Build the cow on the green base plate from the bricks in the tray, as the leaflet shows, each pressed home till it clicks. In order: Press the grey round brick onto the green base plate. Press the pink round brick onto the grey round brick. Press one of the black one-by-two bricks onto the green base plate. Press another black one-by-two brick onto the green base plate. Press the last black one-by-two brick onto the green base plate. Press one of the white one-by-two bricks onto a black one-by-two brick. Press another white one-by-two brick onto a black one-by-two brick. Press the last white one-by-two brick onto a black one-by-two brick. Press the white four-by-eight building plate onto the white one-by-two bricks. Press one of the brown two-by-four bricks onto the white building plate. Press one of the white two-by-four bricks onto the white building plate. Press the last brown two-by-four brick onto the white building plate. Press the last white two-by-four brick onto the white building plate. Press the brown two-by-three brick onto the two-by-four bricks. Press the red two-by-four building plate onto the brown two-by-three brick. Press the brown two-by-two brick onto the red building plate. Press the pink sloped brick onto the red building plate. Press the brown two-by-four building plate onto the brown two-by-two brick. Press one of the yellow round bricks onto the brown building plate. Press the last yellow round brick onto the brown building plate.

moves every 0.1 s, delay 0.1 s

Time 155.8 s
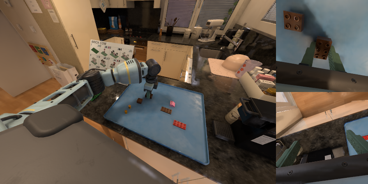C543 R589558240501600500413501549110e621507170 L516614362499600501538499593030e446565333 E530543

L477466501
L460471502
L446482503499501500500e450491498
L440489504e446493494
L440491504499501500500e447494490
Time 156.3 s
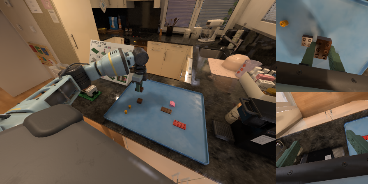C543 R589558240501600500413501549110e621507170 L494601363499600501538499592030e425559333 E530543

L440493503e449494487
L440492503
L439492504
L439492504499501500500
L440492504
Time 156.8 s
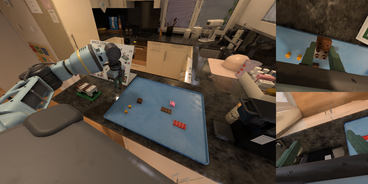C543 R589558240501600500413501549110e621507170 L460597365499600500539500592030e398556323 E530543

L440492503500501501500
L439492503
L440492503500501500500
L442494504
L447498503
